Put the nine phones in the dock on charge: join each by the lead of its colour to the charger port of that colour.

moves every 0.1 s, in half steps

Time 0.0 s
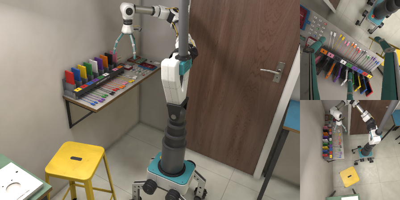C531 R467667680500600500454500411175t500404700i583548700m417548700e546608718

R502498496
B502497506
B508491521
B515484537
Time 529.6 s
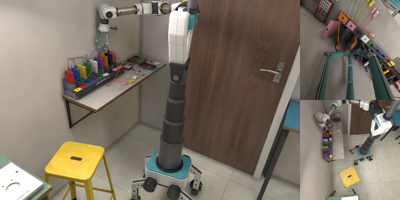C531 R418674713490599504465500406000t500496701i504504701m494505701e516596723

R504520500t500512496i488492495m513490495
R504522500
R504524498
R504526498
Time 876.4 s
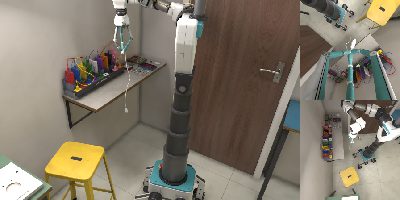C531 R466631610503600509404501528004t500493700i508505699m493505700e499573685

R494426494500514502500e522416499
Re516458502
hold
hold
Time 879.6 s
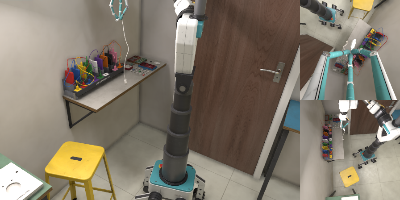C531 R458597643496600504414494551004t500493700i508505699m493505700e527551696

R504504580
R506504574500500502500
R506504566
R509504562500500502500
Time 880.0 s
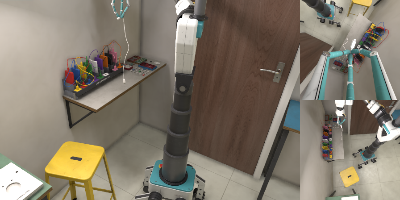C531 R458598656495600504414494551004t500493700i508505699m493505700e534556700

R511504558
R513504558
R515504558
R519504556
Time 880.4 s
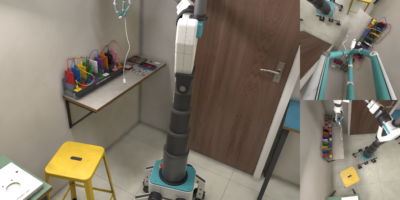C531 R460599667494600504414493551004t500493700i508505699m493505700e540560703

R521506557
R523506557e544518513
R523506557
R523504555
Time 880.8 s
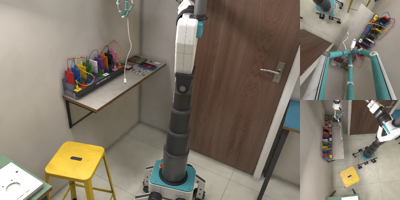C531 R463600676494600504414493551004t500493700i508505699m493505700e546563705

R523504555
R521504555
R521504553
R519504546
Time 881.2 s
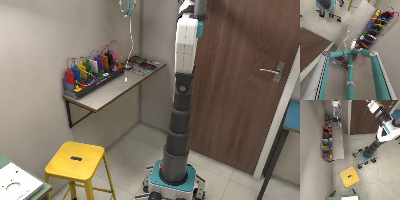C531 R467601687494600503414493551004t500493700i508505699m493505700e551566706

R513502530
R508500514
hold
hold
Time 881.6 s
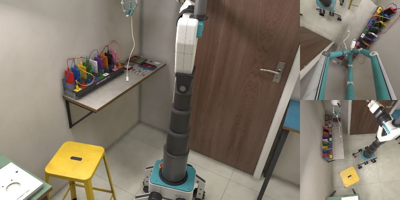C531 R468602692494600504414493551004t500493700i508505699m493505700e553568707

hold
hold
hold
R502496494
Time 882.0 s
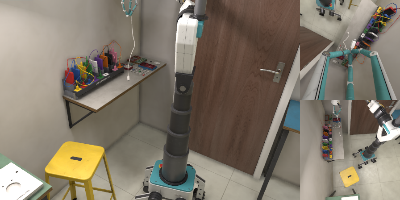C531 R468602692494600504414493551004t500493700i508505699m493505700e553568707

hold
hold
hold
hold
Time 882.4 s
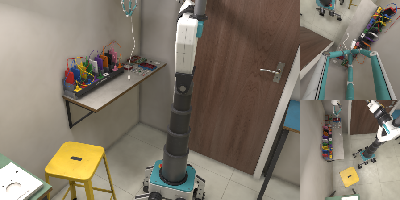C531 R468602691494600504414493551004t500493700i508505699m493505700e553568707

hold
hold
hold
hold
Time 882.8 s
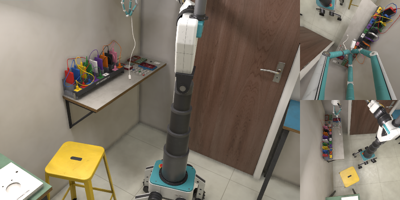C531 R468602691494600504414493551004t500493700i508505699m493505700e553568707

hold
hold
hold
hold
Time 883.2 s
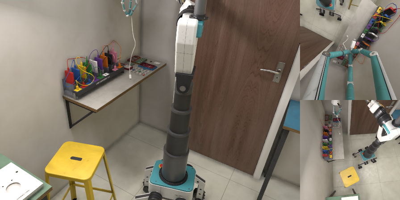C531 R468602691494600504414493551004t500493700i508505699m493505700e553568707

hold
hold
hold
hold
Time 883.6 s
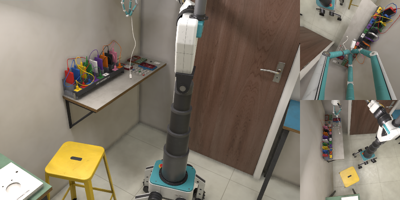C531 R468602691494600504414493551004t500493700i508505699m493505700e553568707

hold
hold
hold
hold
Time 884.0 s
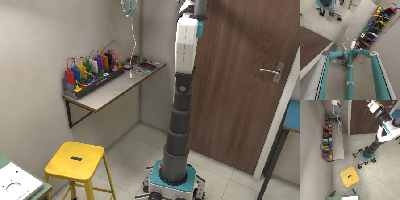C531 R468602691494600504414493551004t500493700i508505699m493505700e553568707

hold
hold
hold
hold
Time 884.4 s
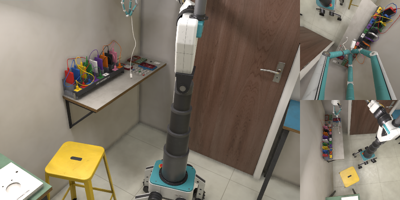C531 R468602691494600504414493551004t500493700i508505699m493505700e553568707

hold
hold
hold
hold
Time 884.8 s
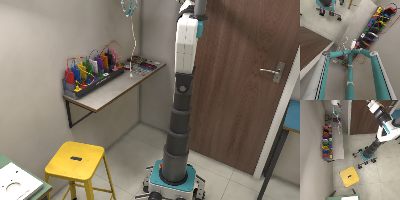C531 R468602691494600504414493551004t500493700i508505699m493505700e553568707

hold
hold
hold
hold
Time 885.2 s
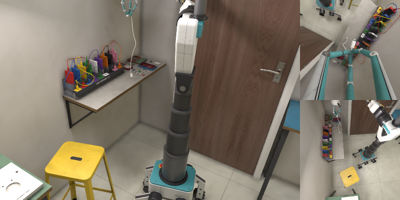C531 R468602691494600504414493551004t500494700i508505699m493505700e553568707

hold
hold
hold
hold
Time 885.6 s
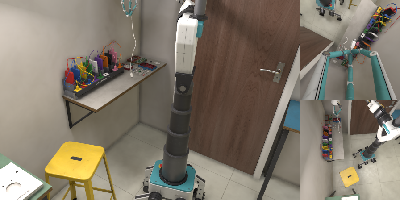C531 R468602691494600504414493551004t500493700i508505699m493505700e553568707

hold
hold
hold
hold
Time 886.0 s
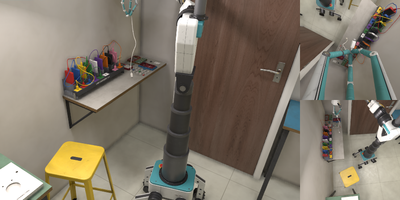C531 R468602691494600504414493551004t500494700i508505699m493505700e553568707

R500498514
R495498532
R493500546
R491500552
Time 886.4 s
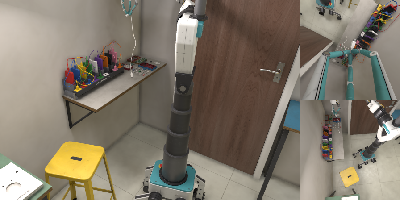C531 R467602697494600504414493551004t500494700i508505699m493505700e553568707

R491500554
R491500554
R491506548
R489512542
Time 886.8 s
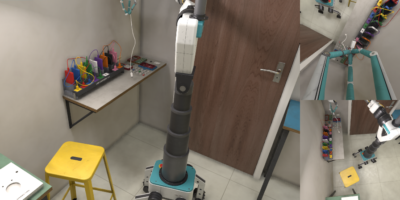C531 R466603706495600503414494551004t500494700i508505699m493505700e553569707

R491522526
R494530512
R496534498
R494536488
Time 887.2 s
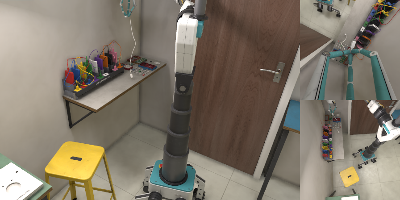C531 R464609709495600504414493551004t500494700i508505699m493505700e553571707

R489536476
R481538466e496502500
R473540455500500502500
R469540445
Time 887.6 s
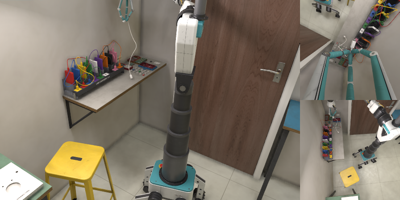C531 R461615705494600504414493551004t500494700i508505699m493505700e552571707

R467540439
R466540435
R466542431
R464546425
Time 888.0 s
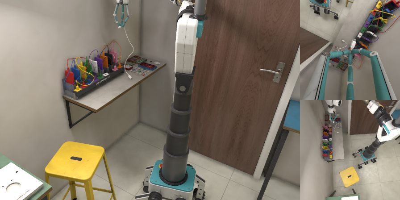C531 R454623693494600504414493551004t500494700i508505699m493505700e547572707

R464548419
R464550415e456498491
R464550413
R464550413
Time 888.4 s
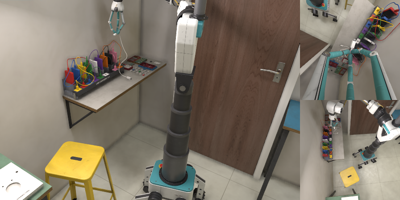C531 R447632680494600504414493551004t500494700i508505699m493505700e539571705

R466552415
R466554417498500500500
R468556417
R468560419498502500500
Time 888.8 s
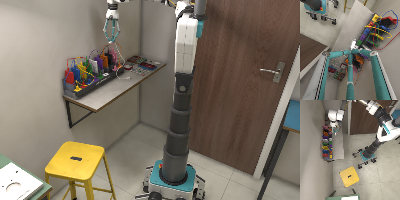C531 R441642666494600504414493551004t500494700i508505699m493505700e529573703

R470562421e446514481
R472562427e450514481
R481544448
hold
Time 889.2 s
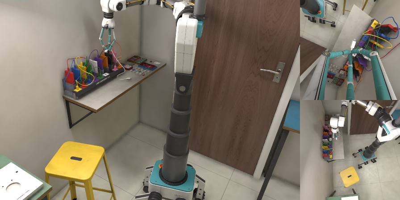C531 R436651656495600503415494552004t500494700i508505699m493505700e520574699

R500504488
hold
R504498498500502500500
hold
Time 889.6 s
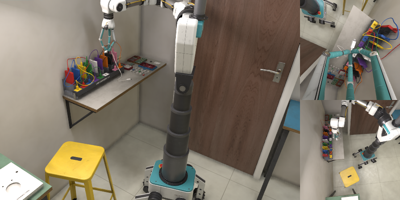C531 R437652655494600503415494552004t500494700i508505699m493505700e520575699

hold
hold
R502496496
hold
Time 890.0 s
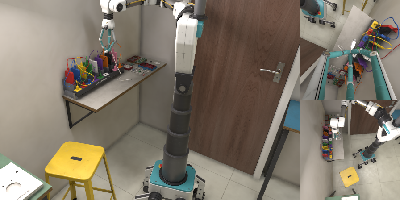C531 R437652655495600503415494553004t500494700i508505699m493505700e519575699

hold
hold
hold
R493522476
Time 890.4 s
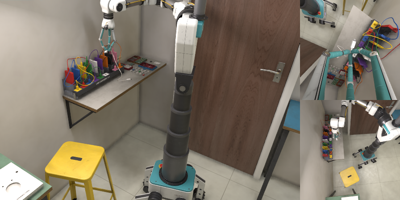C531 R437652655495600503415494553004t500494700i508505699m493505700e519575699

R483546452500502498500
R476568435
R472572429498504498500
R474574429498504500500e449528471
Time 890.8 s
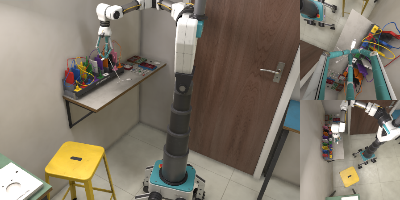C531 R432663645496600503416495554004t500494700i508505699m493505700e511578695

R476574429498504500500
R476574431500504500500
R474576431498504500500
R474574433498504500500
